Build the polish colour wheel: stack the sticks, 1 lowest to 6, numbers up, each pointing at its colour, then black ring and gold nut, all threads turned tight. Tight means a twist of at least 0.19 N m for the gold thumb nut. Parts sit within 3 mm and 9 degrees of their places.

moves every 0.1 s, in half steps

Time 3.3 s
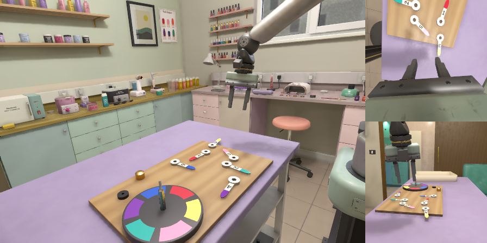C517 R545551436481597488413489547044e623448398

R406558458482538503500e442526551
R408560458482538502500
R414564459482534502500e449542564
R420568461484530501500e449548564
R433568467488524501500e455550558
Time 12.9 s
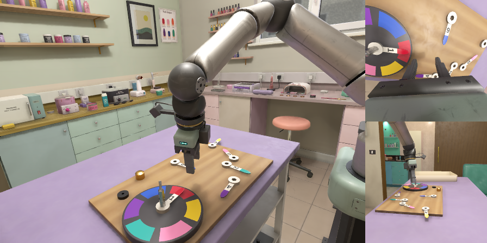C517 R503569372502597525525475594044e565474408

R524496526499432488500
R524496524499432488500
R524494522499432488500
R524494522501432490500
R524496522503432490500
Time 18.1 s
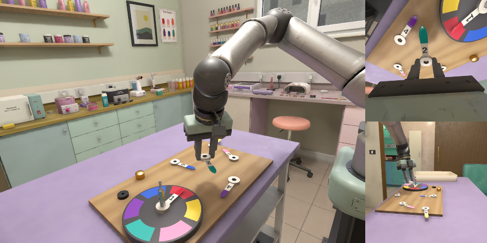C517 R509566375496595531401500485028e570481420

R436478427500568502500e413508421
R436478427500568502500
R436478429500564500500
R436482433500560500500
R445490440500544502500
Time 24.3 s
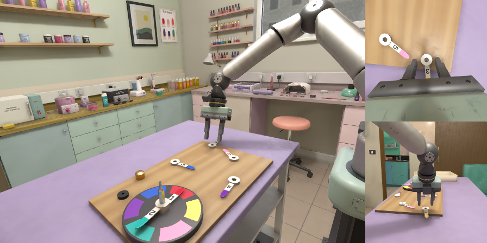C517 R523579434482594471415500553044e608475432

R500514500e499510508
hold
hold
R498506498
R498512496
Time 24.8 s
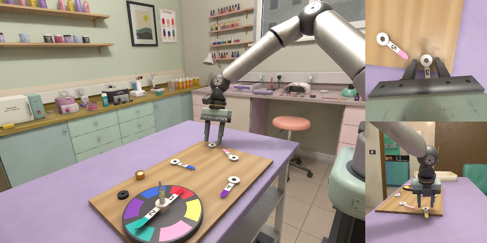C517 R523581434482594471415500553044e608476433

R498516494
R498516494
R498510496
R498506498
hold
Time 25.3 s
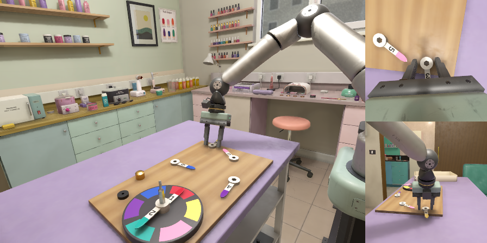C517 R522584433482594471415500553044e606478434

hold
R500498500500500500479
hold
R500500500
R500500500500500500492
R500500500500500500491
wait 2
R500490500
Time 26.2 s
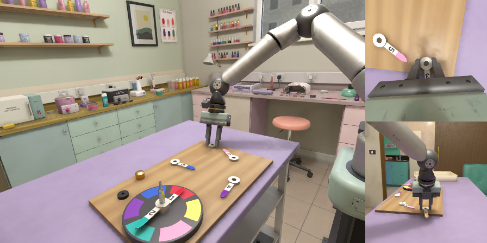C517 R522584433482594471415500553028e606478434

R500476496
R492460481
R483450461500506500500
R469452436500518500500
R459458415500528500500e473446442
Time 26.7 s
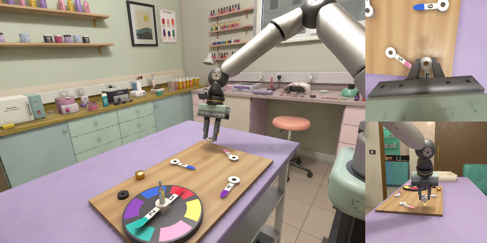C517 R518573424480594473419500558028e606470427

R456468405498536500500e464444431
R456474403498540500500e462448427
R456478403500542500500
R454480402500542500500
R454482402500542500500
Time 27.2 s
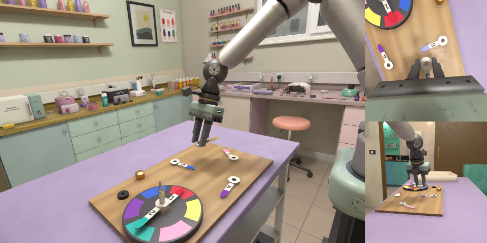C517 R507567400472594481442500582028e595456406

R454482404500542500500e459470421
R456480403500542500500e464480433
R456482403500542500500e465488437
R454482404500542500500e461494441
R456484403498542500500e459498447
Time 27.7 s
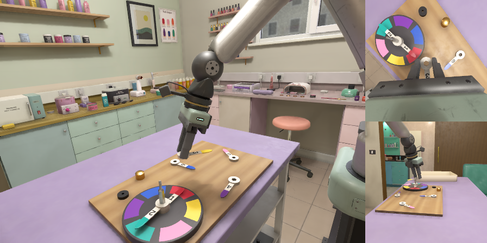C517 R493561371467594494482500598028e584451387

R456486407498540502500e456506457
R461490413500534500500e453514472
R466494427500522500500e457520488
R473498442500512500500e462522501
R483504465e472518506
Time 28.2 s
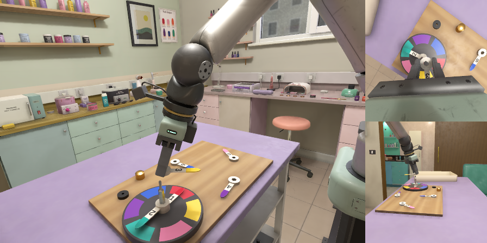C517 R483559349466594503508499600028e572455381

R493510483e483512507
R497508492e492506505
R500504498498502500500e498502502
Re500500502
R500500502500500500500
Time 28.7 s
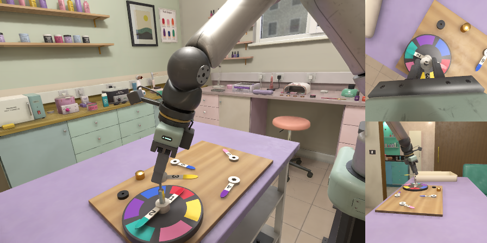C517 R482560346466594503509500600028e569457382

hold
hold
R498504502500502500500e495506510
R498516502e488516519
R498528502e482522522
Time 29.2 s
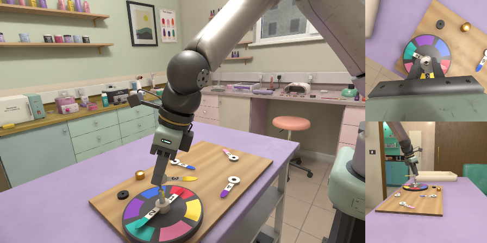C517 R482563347466594503510500600028e568459384

R500532500e480522520
R500530500e483516513
R500528500e484512505
R500530500e483516509
R500534502e479524516
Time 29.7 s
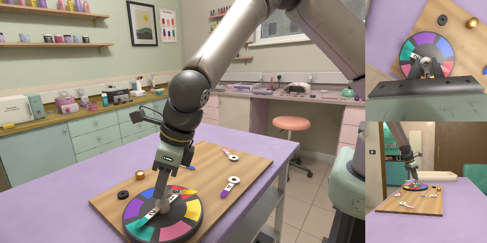C517 R482570347466594503510500600028e563463387

R500536500e481522512
R500526500e486512503
R500514500e494504499
Re498502498
hold
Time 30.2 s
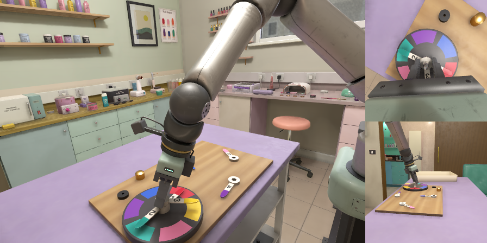C517 R482576347466594503510500600028e560467389

hold
R500500500500500500516
hold
hold
hold
R500494500
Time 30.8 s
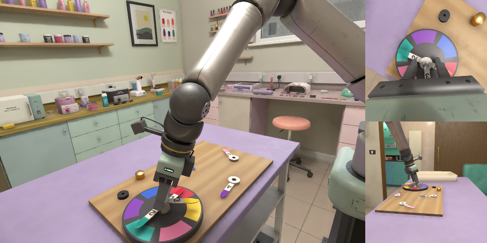C517 R482576347466594503510500600044e560467389

R500482500
R504460504500498500500
R511436507500494500500
R534434519502482496500
R565450537503460494500
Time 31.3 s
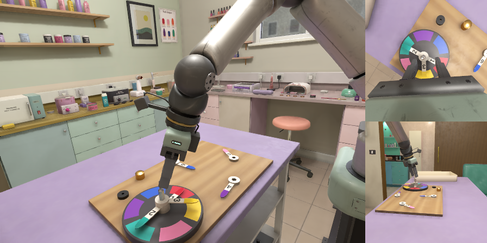C517 R487563350468595501499499600044e568462392

R587478551501444492500
R597510556501436492500
R597532558501434494500
R599538556500434496500
R597540554496436498500
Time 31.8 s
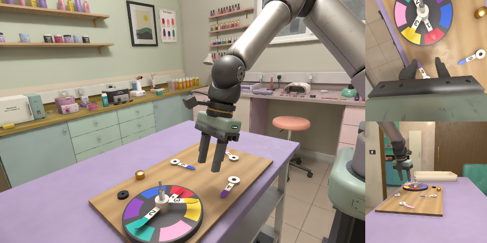C517 R514567365477596485442499582044e590464416

R591542553496438500500
R580544543496448502500
R561546531498466502500e549552556
R538540517500482500500
R516530505
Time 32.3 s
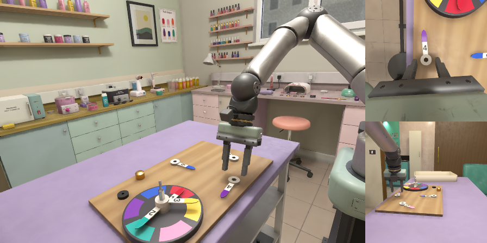C517 R530579374483595475418500557044e605479434

R504518500
R500508500
hold
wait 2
R498506498
R498512496
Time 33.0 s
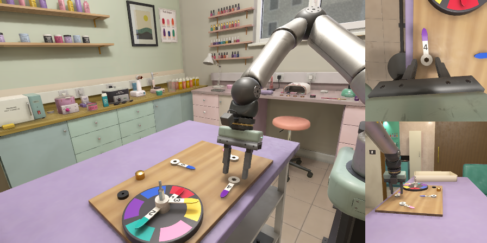C517 R530581374483595475418500557044e604479434

R496516494
R498516496
R498510498
R500506498
hold
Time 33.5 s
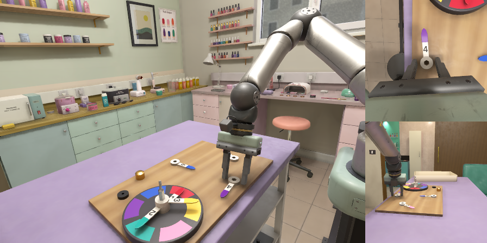C517 R530584373483595475418500557044e601480434

hold
R500500500500500500479
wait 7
R500500500500500500491
hold
hold
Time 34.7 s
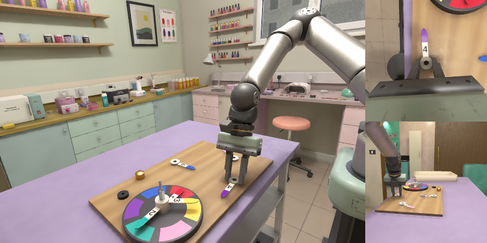C517 R530584373483595475418500557028e601480434

R498488500
R496476498
R487460493500504500500
R470446482500512500500
R447444470500532500500
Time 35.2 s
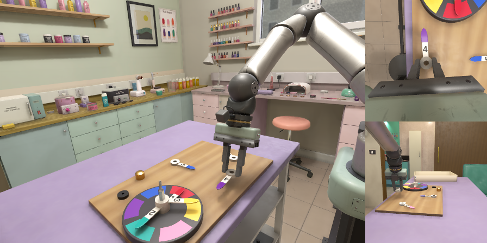C517 R526576371482595476421500561028e601476432

R426448460500552500500
R416456453500560502500
R414464451500562502500
R412468451498564500500e432458405
R412470453500564500500e432472409
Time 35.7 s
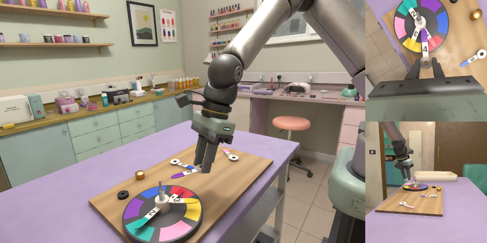C517 R504564359472595489464500593028e585461408

R416474455500560502500e435484415
R422476456500556502500
R435484463500540502500
R449494470500524500500
R468502483500512500500
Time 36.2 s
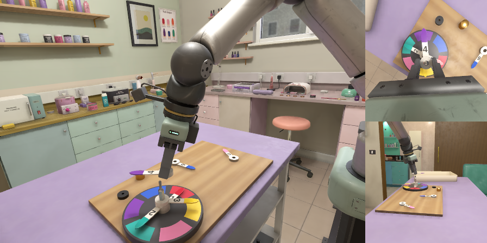C517 R485559348470595502507500600028e569461391

R483508491
R494506497
hold
hold
hold
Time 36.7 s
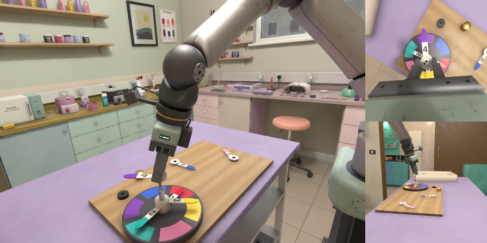C517 R482560347470595503509500600028e566462390

R500510502
R500520502500498500500
R498530502
R500534502
R500532500
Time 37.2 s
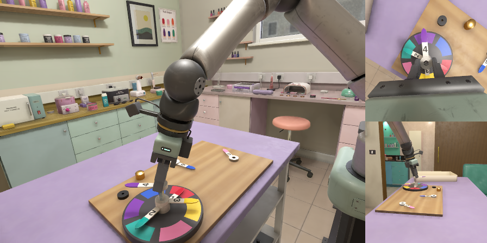C517 R482566347470595502508500600028e564464390

R500528500
R500528500
R500530500
R500522500
R500512500
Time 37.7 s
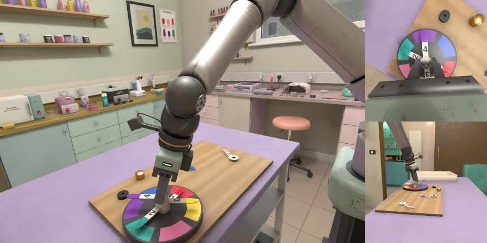C517 R482574347470595502508500600028e560467390

hold
hold
R500502500500500500516
hold
hold
hold
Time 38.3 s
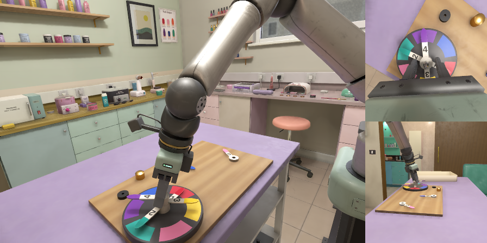C517 R482574347470595503508500600044e560467390

R500498500
R500488500
R500474502
R500452502500498500500
R502432504502494500500
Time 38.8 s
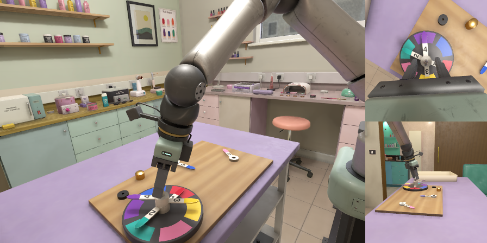C517 R482568347470595502507500600044e563465391

R514420521512478497500
R525424540519460492500
R537456559523448490500
R546494570525444488500
R548518574525442486500
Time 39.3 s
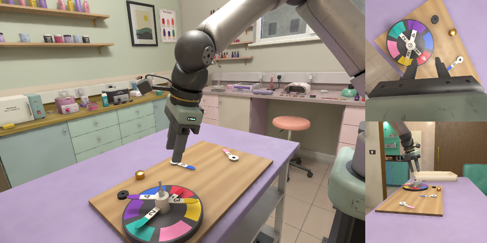C517 R490554359474596508470484594044e575460397

R548528574525440486500
R550532572523440484500
R554532570523440482500
R556530570523440482500
R558528567521442482500e536502527
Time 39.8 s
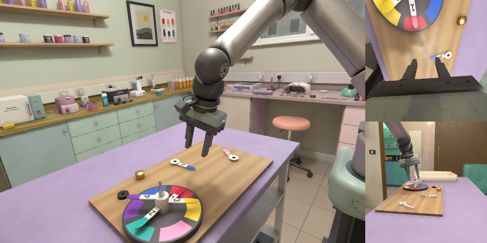C517 R506563381482597518418475552044e584462409

R562528565518442480500
R563528563518440478500
R565528559518442478500
R569528554518442478500
R572530548516446479500
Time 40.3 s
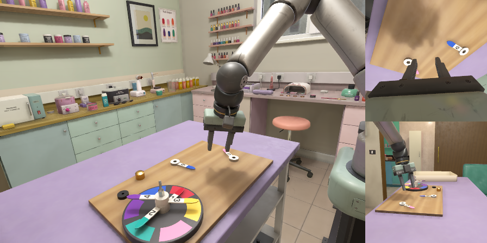C517 R525571397489596526401490496044e595463416

R572532544512452479500
R563534537509466485500
R549534528505484492500
R527528516502494496500
R511520507
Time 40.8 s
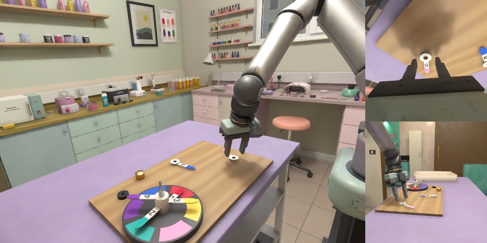C517 R537579405492595530403500474044e602464420

R504510504
hold
hold
R498506500
R498512502
R498516504
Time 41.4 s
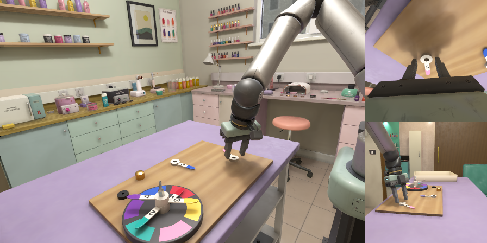C517 R538582405492595530403500475044e601465421

R499516506
R498512504
hold
hold
R500500500500500500479
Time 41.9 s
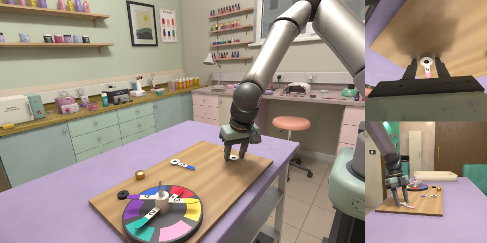C517 R537584406492595530403500475044e600467422

hold
hold
R498500500500500500491
hold
R500500500
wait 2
R500488500
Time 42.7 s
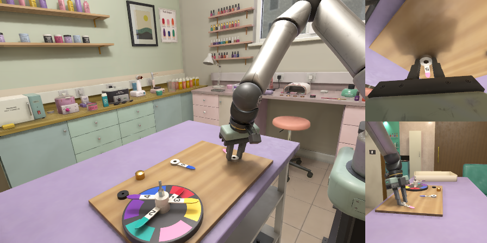C517 R537584406492595530403500475028e600467422

R496476498
R481460490500508500500
R464450479500520500500
R455456470500540500500
R453468466500556500500
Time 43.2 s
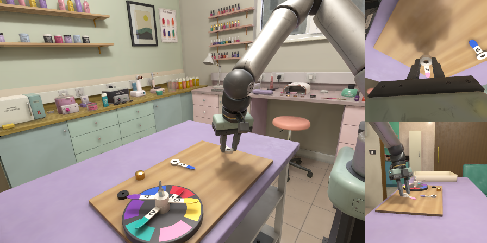C517 R531574402497595530400500491028e597463417

R455478466500564500500
R459482465500566500500
R461486465500566500500
R461488463500566500500
R463490461500566500500
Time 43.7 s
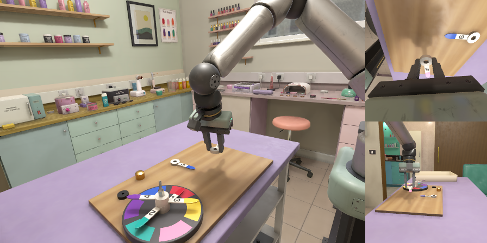C517 R519569392516595526414500551028e580466411

R463490461500566500500
R463490461500566500500
R464490459500566500500
R466490457500566500500
R466490457500566500500
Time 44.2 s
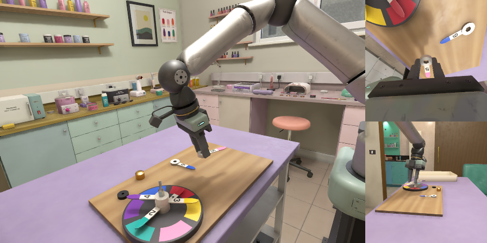C517 R509566381529595512461500592028e567471406

R466490457500566500500
R466490457500566500500e476504478
R466488457500566502500
R466488457500566502500
R468490456500566500500
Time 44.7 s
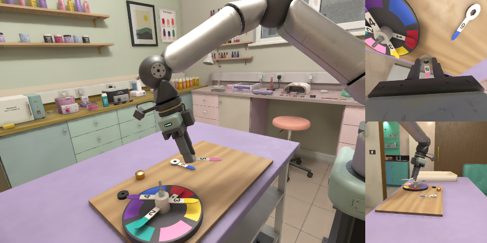C517 R500563369530595493524500597028e561472401

R468490454498566500500e490510499
R468488455500566500500e494508501
R466488455500566500500e495496488
R466490451500564500500e497490482
R466492453500560502500e495500492
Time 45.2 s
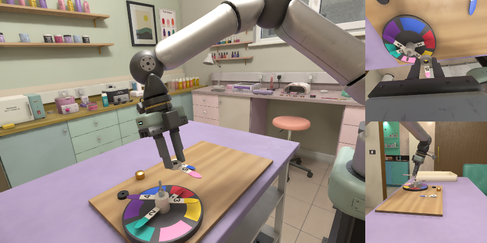C517 R491560356520595477576499565028e559472398

R466494453500548502500e489506493
R468496453498532500500e483506483
R477504466498516500500e483506483
R489512485e489508491
R496508496e494506497
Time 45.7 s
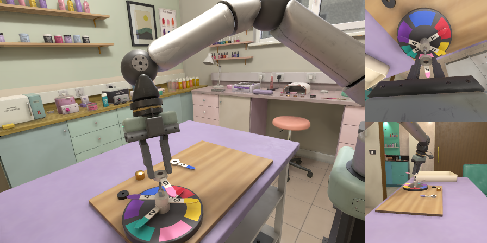C517 R484560346513595472591500542028e555474395

R498502498e498502500
hold
hold
R500502502502502500500
R500506502
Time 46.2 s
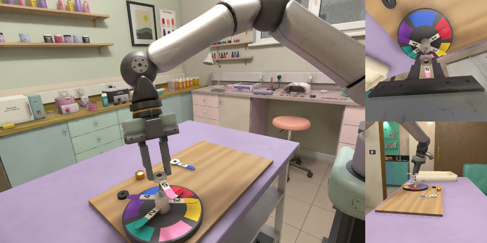C517 R483561346513595472591500542028e555474394

R500516502500502500500
R500528502
R500532502
R500530500
R500528500
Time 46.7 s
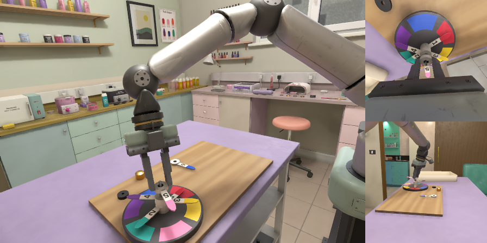C517 R483568346513595472591500541028e553477395

R500526500e491520513
R500520500e493520517
R500512500e495514512
Re499506506
hold
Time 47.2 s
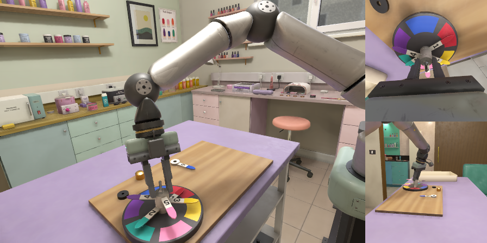C517 R483572346513595472591500541028e552481398

hold
R500502500500500500516
hold
hold
hold
R500494502
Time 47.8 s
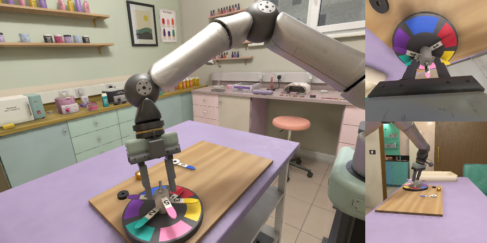C517 R483572346513595472591500541044e552481398

R501484506
R502478526502496504500
R505482558509492509500
R509492590518484519500
R513506609527472530500
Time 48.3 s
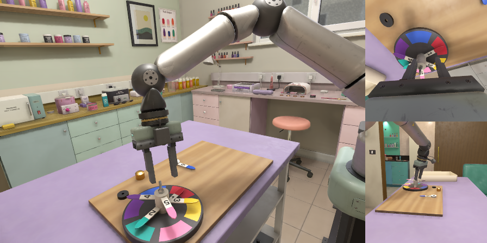C517 R485568358507598479588504547044e558476401

R514514621535466533500
R514518623539464533500
R512520619541464531500e551466508
R512522617540468527500e544484520
R507526602534474521500e530498528
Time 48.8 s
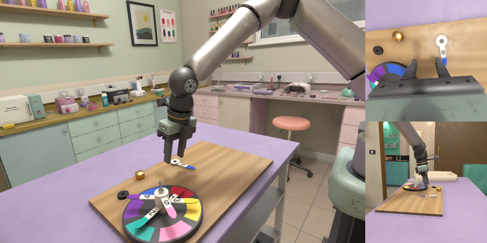C517 R488573391479597512566505575044e573466406

R503530578523482512500e515514533
R498530550513490507500e503522532
R496524526e494520521
R497516510e493512509
Re494506501
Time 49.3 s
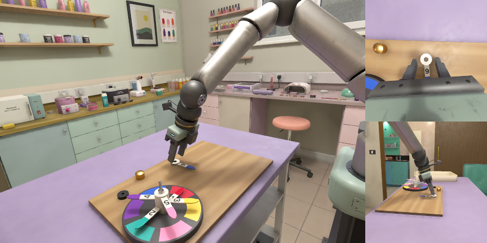C517 R488580404471593520558500581044e574470412

R498502500
hold
R500500500
R500502500
R498508502e495512510
R494514504e494520519
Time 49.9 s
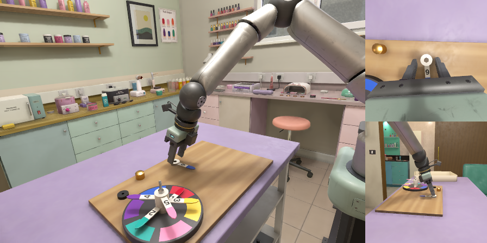C517 R488581404471593521558500581044e574471413

R494516504e494524519
R494514502e493518515
R496508500e495510506
Re498504502
R500500500
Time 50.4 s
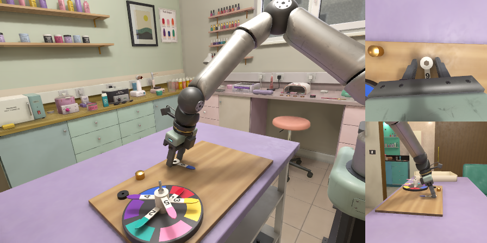C517 R486584405471593521559500581044e572475416

hold
R500500500502500500479
hold
R500500500500500500500
R500500500500500500492
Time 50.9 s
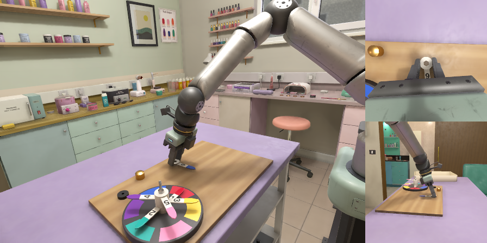C517 R486584405471593521559500581028e572475416

R500500500500500500491
hold
hold
R500488500
R500474496500498500500
R498456480500486500500
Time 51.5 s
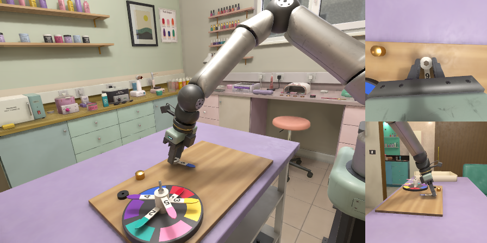C517 R486581404471593521558500581028e573474416

R497448464500472500500
R496454456500454500500
R496468454500440500500
R496478454498432500500
R496480454498430500500
